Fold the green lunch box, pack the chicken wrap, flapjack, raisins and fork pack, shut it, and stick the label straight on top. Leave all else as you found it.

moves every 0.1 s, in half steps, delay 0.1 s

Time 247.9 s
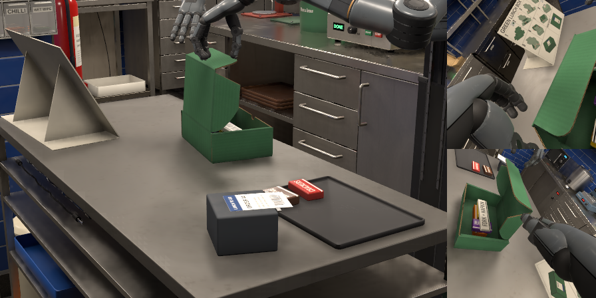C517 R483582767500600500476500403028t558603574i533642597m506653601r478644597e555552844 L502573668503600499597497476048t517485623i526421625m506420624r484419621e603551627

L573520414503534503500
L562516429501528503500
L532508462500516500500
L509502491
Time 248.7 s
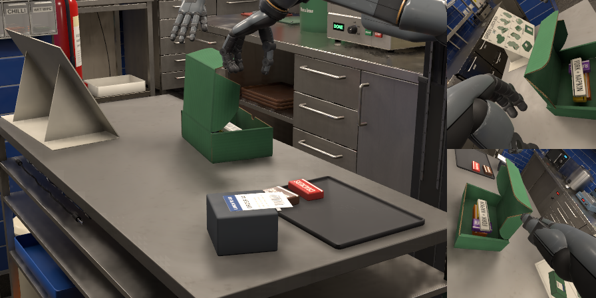C517 R483582767500600500476500403028t558603574i533642597m506653601r478644597e555552844 L517577649500600500587500452050t517486623i527420625m506420624r484419621e623550619

R503498499 L503500497
R503498499 L503500497
hold
L500500500
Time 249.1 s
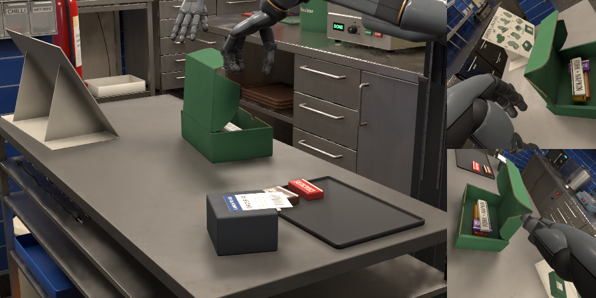C517 R483582767500600500476500403028t558603574i533642597m506653601r478644597e555552844 L518577649500600500588500452050t517486623i527420625m506420624r484419621e623550619

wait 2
Rt506496502i500497503m500499501
Rt521474517i499489512m500490510r500496504
Rt518444535i497475522m500479517r502485513
Rt489419545i497473520m500466519r502480516
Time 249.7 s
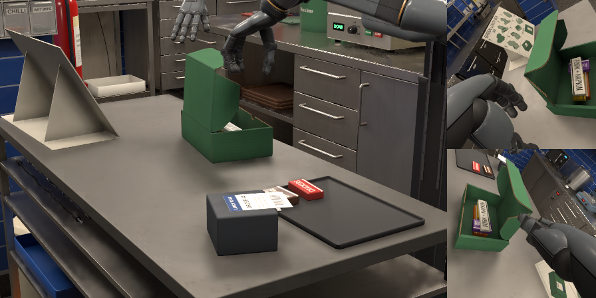C517 R483582767500600500476500403031t567597578i533639601m506650604r478643598e555552844 L518577649500600500588500452050t517486623i527420625m506420624r484419621e623550619

Rt444410533m500467513r503475516
Rt447439515i499487506m500478506r502480511
Rt462466500m500489502r502484507
Rt485486497
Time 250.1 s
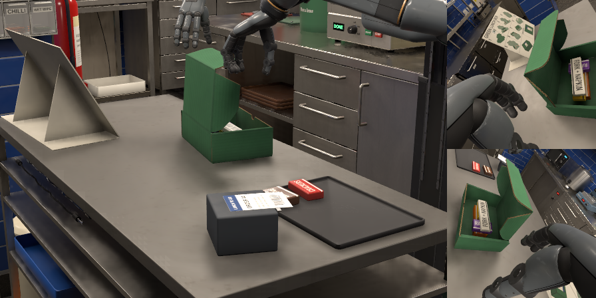C517 R483582767500600500476500403093t533500625i529608622m506611624r481616618e555552844 L518577649500600500588500452050t517486623i527420625m506420624r484419621e623550619

Rt492494498
Rr500499500
R499498497t498502500i500499500m500498500r500498500 L499500502
R494496473499508502500t499508501i499494500m500492500r501493500 L487500510500494500500
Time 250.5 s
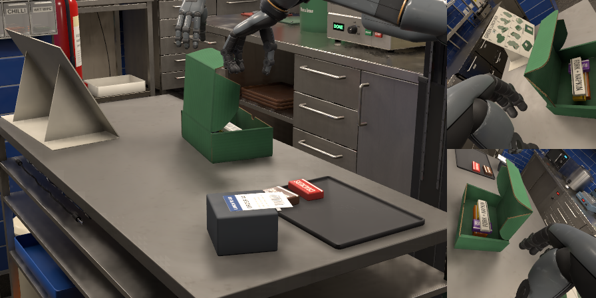C517 R483582767500600500476500403096t517487622i529603624m506607624r482607621e555552844 L518577649500600500588500452050t517486623i527420625m506420624r484419621e623550619

R488492442499520502500t500511501i499490500m500488500r501489500 L469498521499486502500
R484488423498526504500t500514501i499491499m500488500r501489500 L459498528498482504500
R481488419498528504500t500514500i499491499m500488500r501489500 L458500530500480504500
R483488420497528503500t500514500i499489500m500488500r501489500 L458498530500480504500
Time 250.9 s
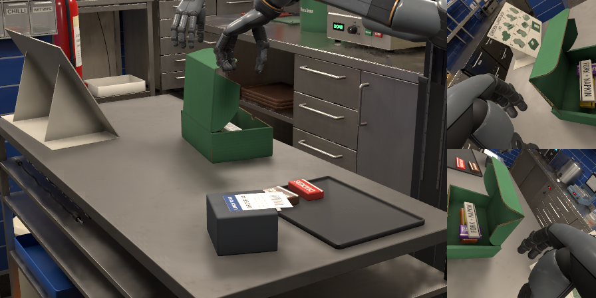C517 R482580759500600500467500406082t517497623i528593625m506597624r483598621e551553839 L513577652499600499591500458050t517486623i527420625m506420624r484419621e618551621

R485486421497528503500t500507500i500495500m500488500r501489500 L458496530498480504500
R486486424498526504500t500506500i500495500m500495500r500495500 L460498531498480504500
R485488426498526504500t500501500i500500499r500495500 L461500529500482504500
R487500435498522504500t500508500i500495500m500499500 L467510525500484504500
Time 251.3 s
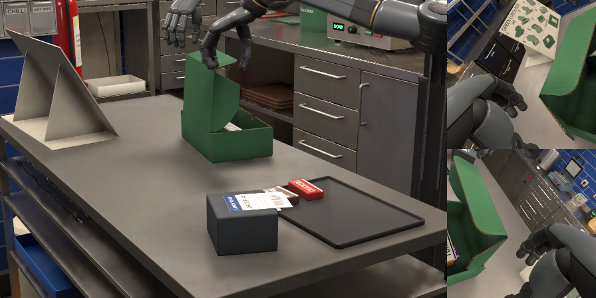C517 R477577740497600499446498416055t517511623i527583625m506582624r484584621e544555829 L503576659497600499596503473050t517486623i527420625m506420624r484419621e610553624

R490514449498516504500t500500501i500499500m500499500r500499500 L474520519499488502500
R493530471499510502500t500505500i500496500m500498500r500499500 L484532511
R498544486t500498500i500499500m500498500 L492544508499498502500
R498552495 L497552503
